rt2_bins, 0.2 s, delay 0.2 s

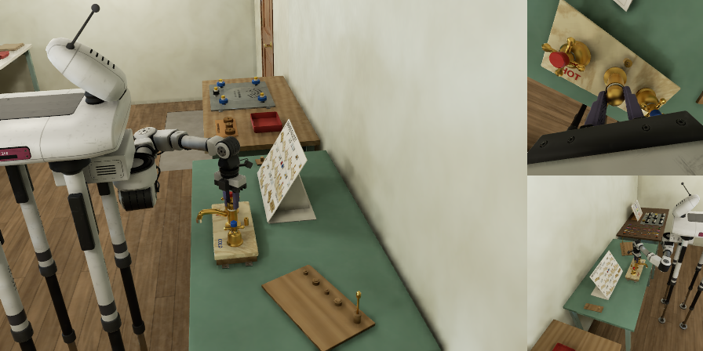R 535 145 140, 0 0 -100, 71 -70 0, 30. Base. Camera 465 -1314 1027, 11 88 -47, 99 -14 -3

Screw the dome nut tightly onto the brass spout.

0 128 128 128 128 128 128 155 128 128 128
